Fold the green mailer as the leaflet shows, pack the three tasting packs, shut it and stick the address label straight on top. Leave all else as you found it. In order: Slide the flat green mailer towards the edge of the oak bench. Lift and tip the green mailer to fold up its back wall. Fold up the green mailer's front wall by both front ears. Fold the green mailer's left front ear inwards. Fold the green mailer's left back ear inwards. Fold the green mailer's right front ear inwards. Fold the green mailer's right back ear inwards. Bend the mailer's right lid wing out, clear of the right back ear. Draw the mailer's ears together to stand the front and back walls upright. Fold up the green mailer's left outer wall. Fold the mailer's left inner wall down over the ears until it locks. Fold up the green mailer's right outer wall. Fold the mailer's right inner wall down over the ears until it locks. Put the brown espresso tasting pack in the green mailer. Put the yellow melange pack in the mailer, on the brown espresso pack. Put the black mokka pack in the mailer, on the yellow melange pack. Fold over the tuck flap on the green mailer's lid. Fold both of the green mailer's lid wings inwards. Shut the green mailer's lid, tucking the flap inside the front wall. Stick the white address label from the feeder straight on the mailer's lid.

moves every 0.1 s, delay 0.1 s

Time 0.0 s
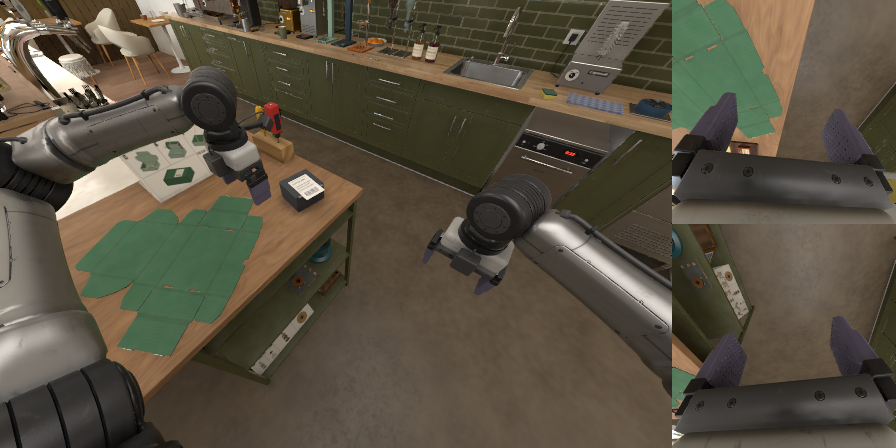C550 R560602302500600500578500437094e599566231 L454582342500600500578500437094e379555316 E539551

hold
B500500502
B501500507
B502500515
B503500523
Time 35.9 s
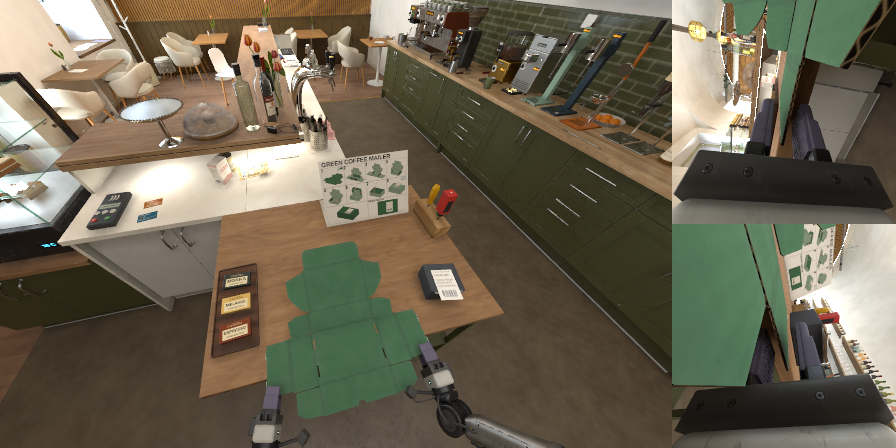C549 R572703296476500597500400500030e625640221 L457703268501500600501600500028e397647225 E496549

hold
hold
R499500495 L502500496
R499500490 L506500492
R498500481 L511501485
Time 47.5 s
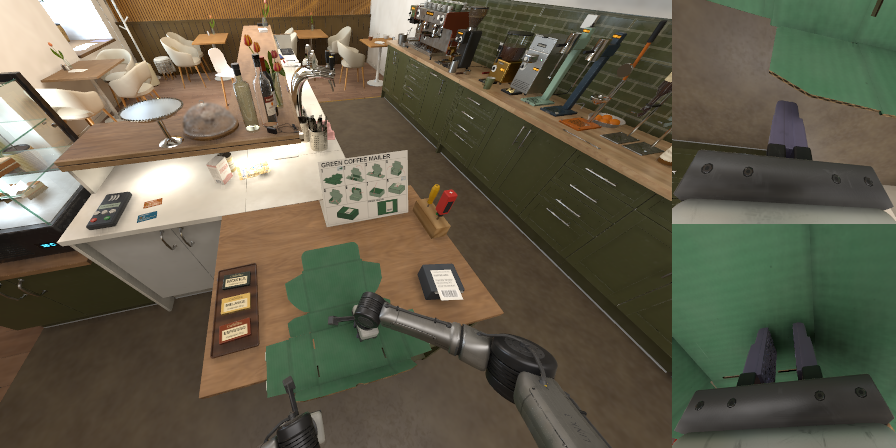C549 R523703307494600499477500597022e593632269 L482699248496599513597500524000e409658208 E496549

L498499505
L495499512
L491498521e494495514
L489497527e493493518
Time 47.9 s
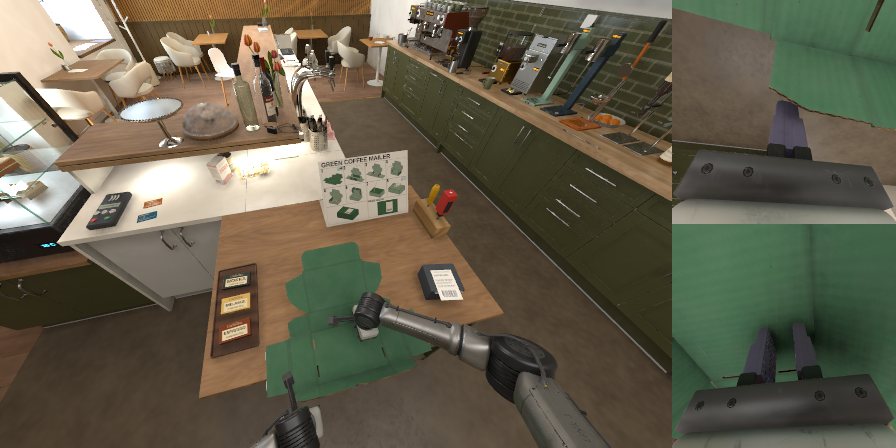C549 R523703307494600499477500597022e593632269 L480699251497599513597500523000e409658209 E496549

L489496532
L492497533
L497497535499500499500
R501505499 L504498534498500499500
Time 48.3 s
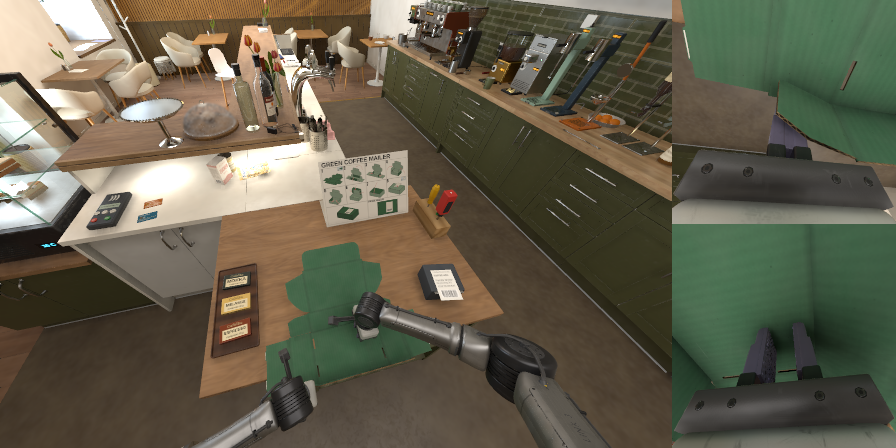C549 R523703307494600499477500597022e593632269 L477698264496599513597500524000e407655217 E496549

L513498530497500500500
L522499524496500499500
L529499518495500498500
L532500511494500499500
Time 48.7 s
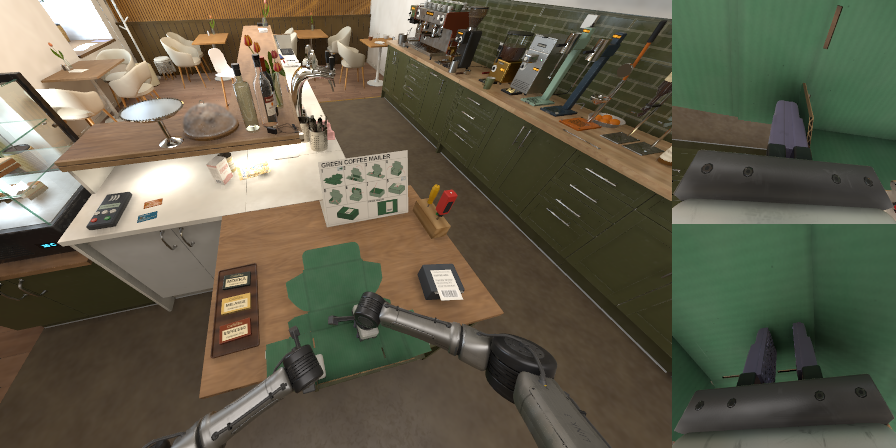C549 R523703307494600499477500597022e593632269 L482698277498600509597500523000e415656227 E496549

L533500505494500499500
L531501499495500499500e526502511
L522502497e517501507
L513500497
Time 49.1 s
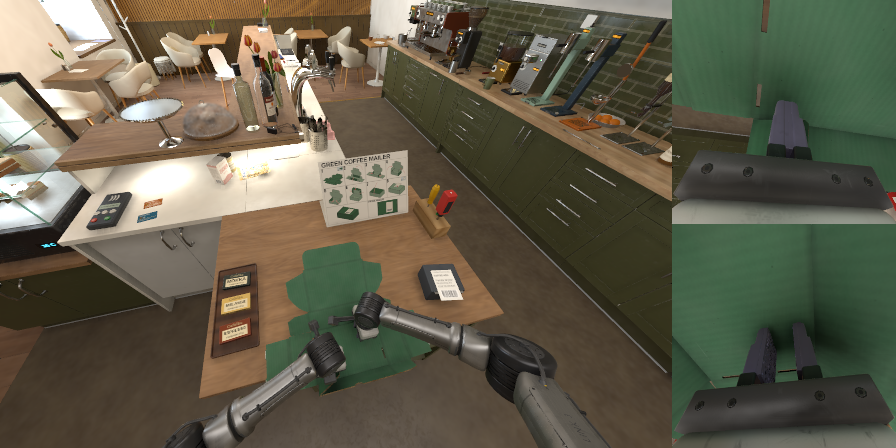C549 R523703307494600499477500597022e593632269 L497698279499600500597501523000e428657233 E496549

L505492499
L500482502502500500500
L497467506503500500500
L493457508504500499500
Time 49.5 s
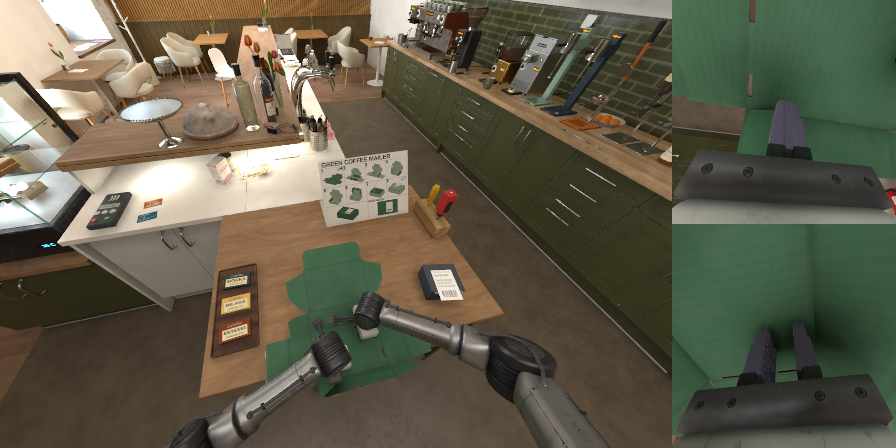C549 R523703307493600499477500597022e593632269 L498692280499600502597500523000e431656235 E496549

L481459509504500495500
L468468509504500491500
L458481510503501486500
L453493511502501483500e448491478
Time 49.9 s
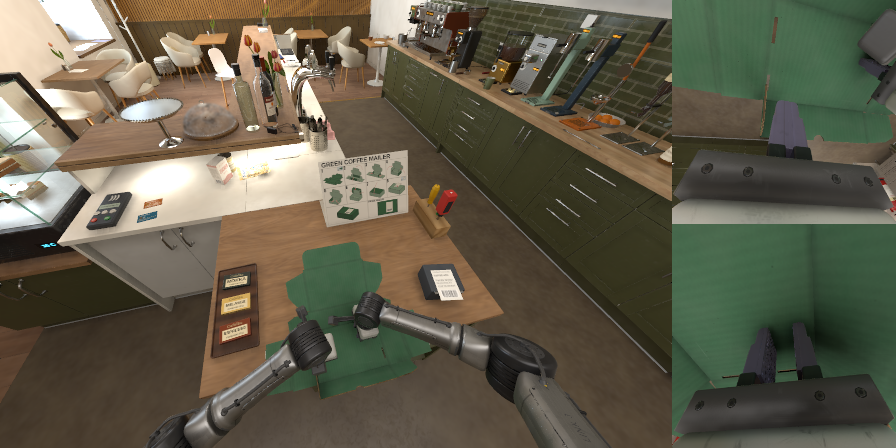C549 R523703307493600499477500597022e593632269 L491677283507600507597492523000e423654236 E496549

L452502515501501483500
L455507521502500483500
L459512526502500483500
L463517529502500485500
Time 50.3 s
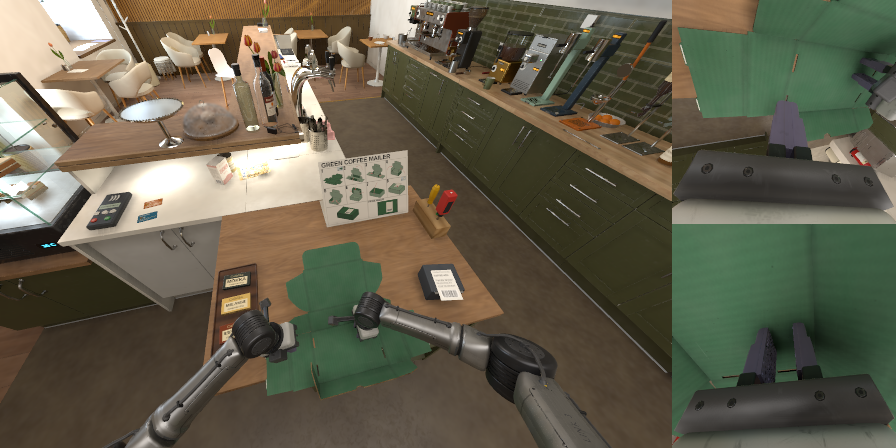C549 R523703307493600499477500597022e593632269 L469677292535593510591464521000e403650227 E496549

L470522533502500488500
L477527536502500490500
L484531538501500493500
L491532537501500494500
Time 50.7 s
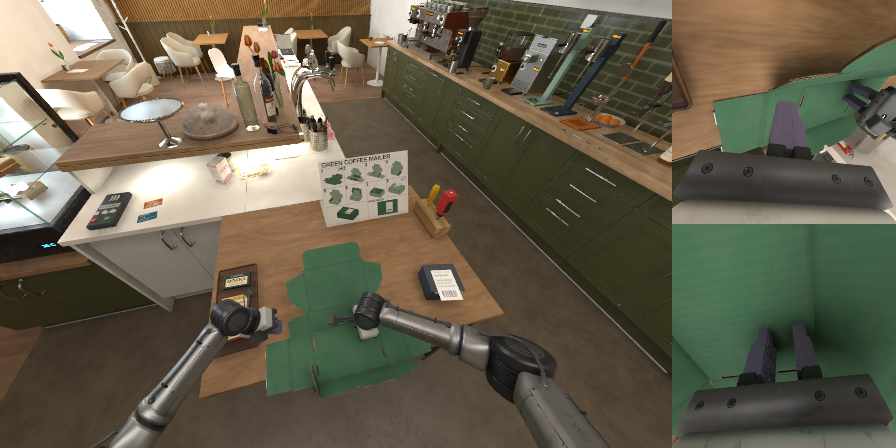C549 R523703307494600499477500597022e593632269 L457687307551585512583447520000e399648226 E496549

L508530526503500491500
L521524510504500488500
L524514489505500488500
L521504474506500490500
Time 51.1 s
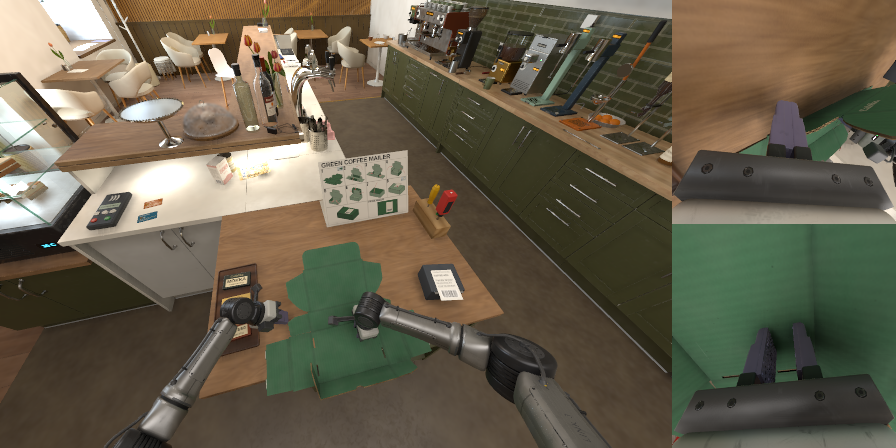C549 R523703307493600499477500597022e593632269 L459698316562577514575437518000e407650232 E496549

L518498466507500494500
L518495467507500497500
L522494470506500503500
L525494475503499509500
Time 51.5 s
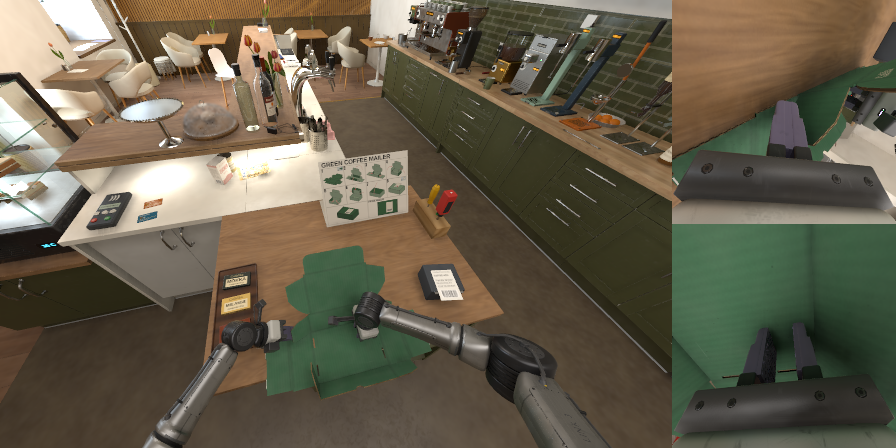C549 R523703307494600499477500597022e593632269 L468697302569569522569428510000e407655218 E496549

L524497482500499514500
L521499489498499517500
L518500495497498518500
L516500499496497518500
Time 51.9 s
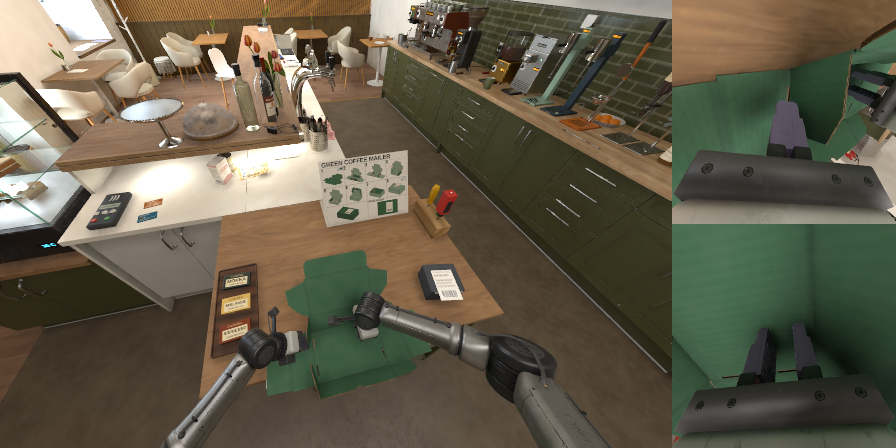C549 R523703307494600499477500597022e593632269 L478696296551582524583445512000e410657215 E496549

L516501501495497518500
L515501503494498518500
L516501505493498517500
L516502508493498517500
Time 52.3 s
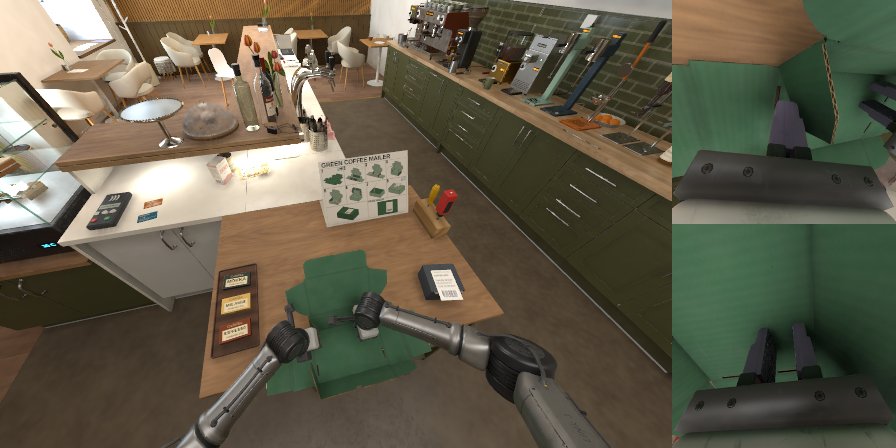C549 R523703307494600499477500597022e593632269 L485697297526595518594471519000e420658223 E496549

L516503510493498516500
L515503512492499515500
L512502510494499511500
L508501507496499507500
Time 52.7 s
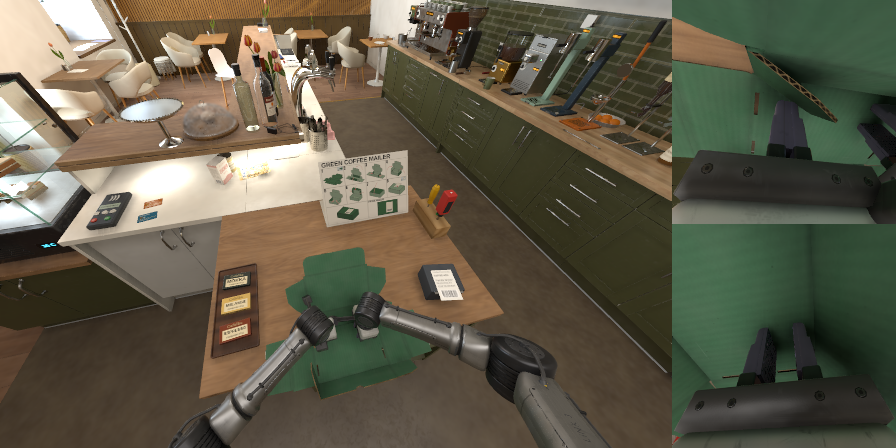C549 R523703307494600499477500597022e593632269 L491698301505599510597493523000e433656236 E496549

hold
L501500501
hold
hold
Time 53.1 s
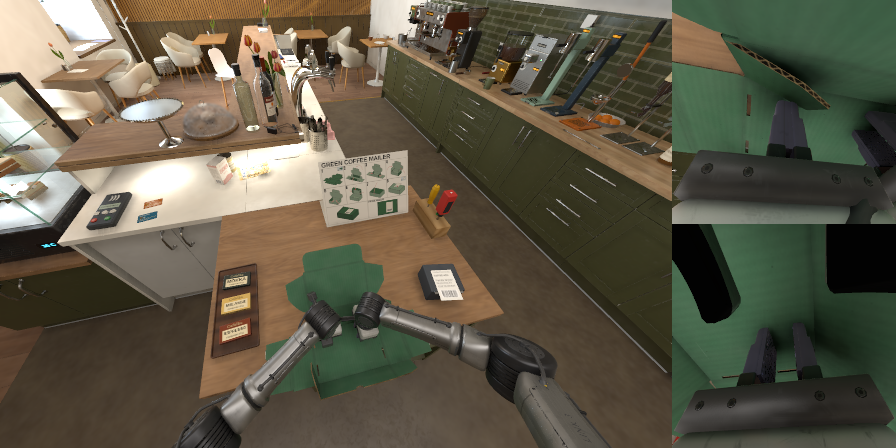C549 R523703307494600499477500597022e593632269 L493698303499600506597500524000e438655240 E496549

L500492498
L500480497
L500465496
L500455496500501501530
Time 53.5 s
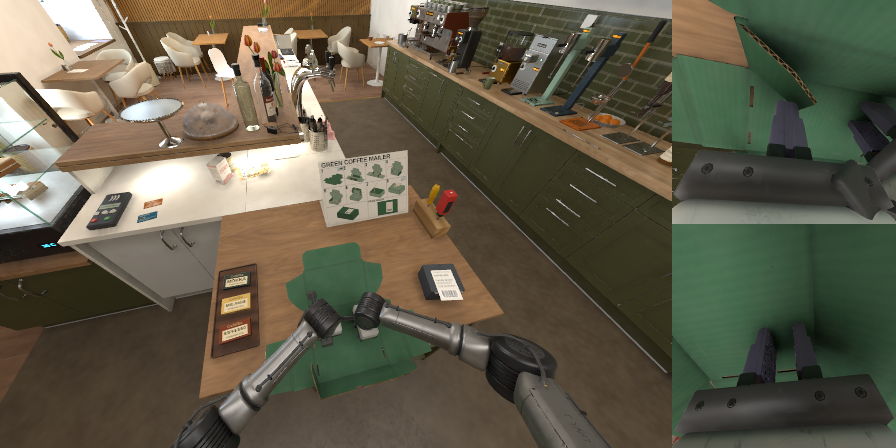C549 R523703307494600499477500597022e593632269 L493692302499600506597500524000e437654240 E496549

L500458495500507501500
R501504499 L499467495500512500500
R501496499 L499482496499516500500
R501485499 L500494498499518500500
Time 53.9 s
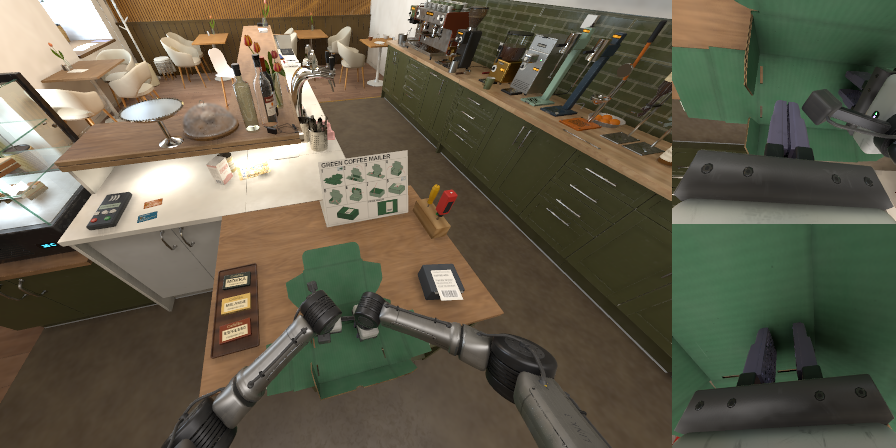C549 R523703307494600499477500597022e593632269 L493675300499600507599500512005e435652244 E496549

R501467500 L500498499500519500500
R501455501500501500478 L499499499500519500500
R505451497500504501500 L500499499500519500500
R512455492500507501500 L499499499500519500500
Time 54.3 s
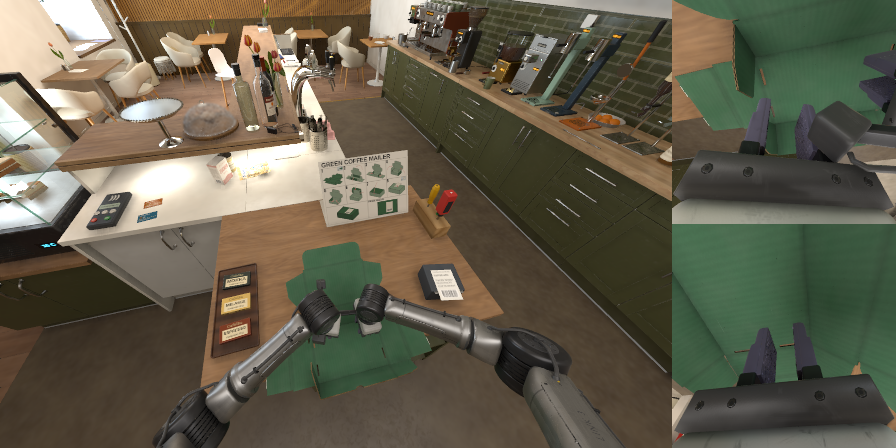C549 R523687307493600499478499598022e597628271 L493674299501600506598500483030e431650246 E496549

R522470485500512501500 L500499498499519500500
R529486479500517501500 L500499498499519499500
R532494475500519501500 L499499498500519499500
R532495476500518502500 L499500497500519500500
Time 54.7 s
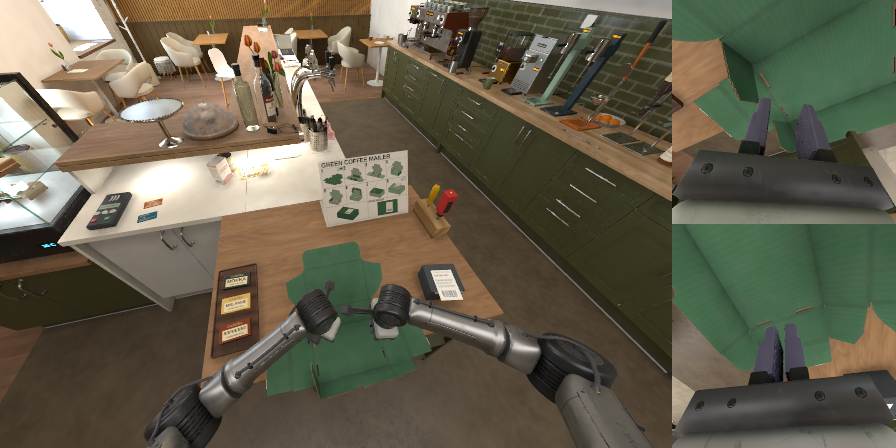C549 R533676300491600502498498600003e609624267 L492674299503600505589499455030e428648249 E496549

R531495477500518502500 L499499499500519500500e490492508
R531495478500519501500 L500499499500519500500
R528497479500519501500 L499499498500519500500
R525500479500519501500 L500499498499519500500
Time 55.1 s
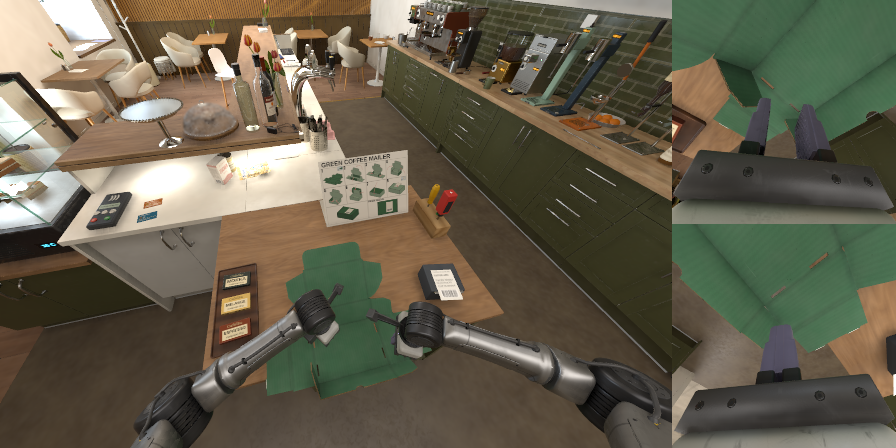C549 R547673290490599505527498596000e624621255 L492673298505600504572499431030e424645252 E496549

R519504481500518502500 L499499499499519500500
R514507484499518502500 L499499499500519500492
R510510485498519501500 L501504501500519500500
R509511486498519501500 L505512504500518500500
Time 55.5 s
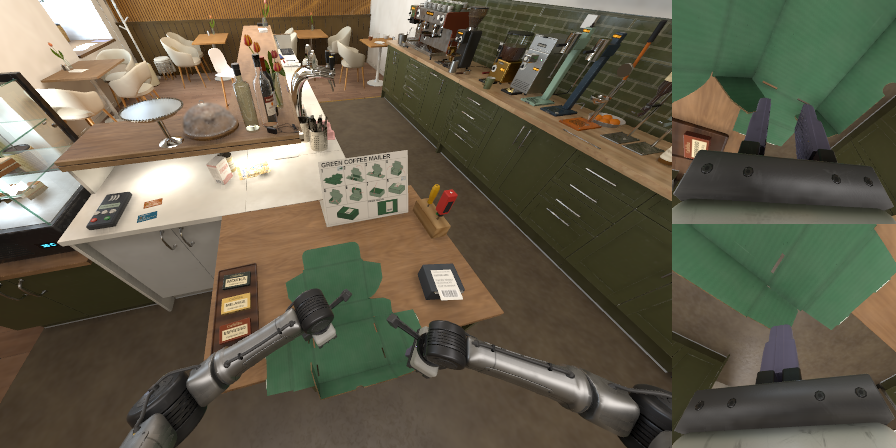C549 R555675282489599507553500585000e632619245 L492673297506600502549499413030e421642254 E496549

R509511486498518502500e507499487 L508523508501518500500
R509511486498518502500e507498487 L510534509501517500500
R508512486498518501500 L508544507501511500500
R508512486498518501500 L503549503
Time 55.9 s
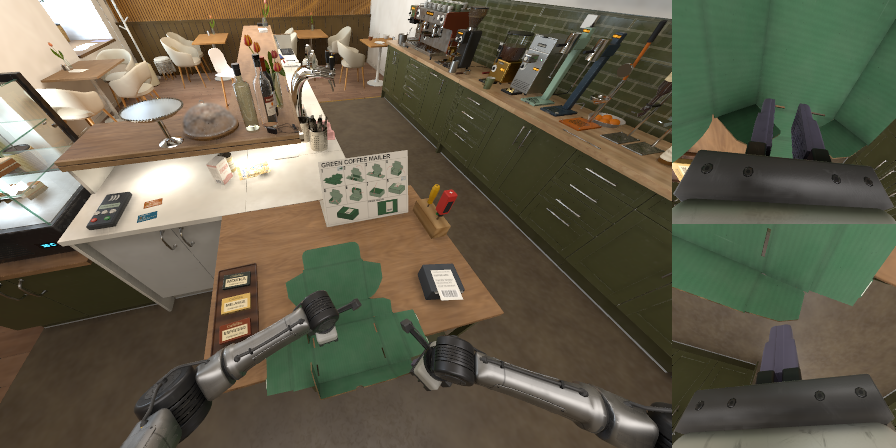C549 R558681276489599507574504567000e636619239 L495685301506600501525500403022e423641256 E496549

R508511486499519501500 L501544499501501499500
R508512487499519501500 L501534498
R506515488499518501500 L500522499
R503520489500517500500 L499511500
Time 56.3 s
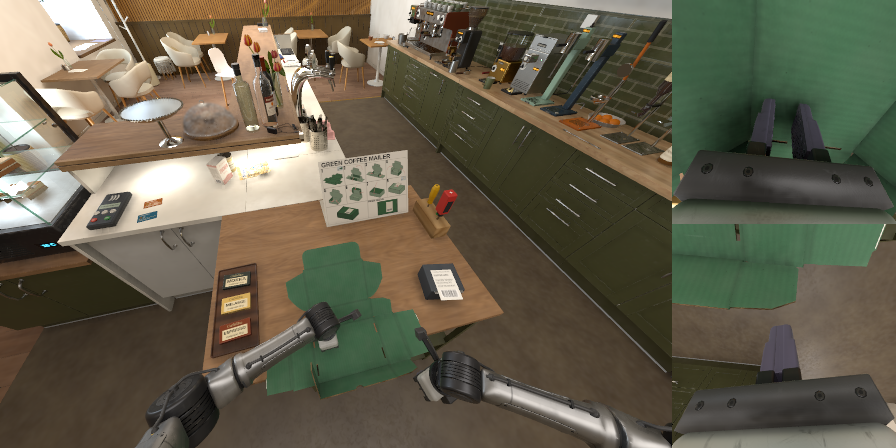C549 R562686270490599508590506543000e638620232 L496702301506600502523500403022e427645253 E496549

R497526493502514498500 L500505500
R493529496503510496500
R493522498503506496500 L500505500500500500500
R495514499502503498500
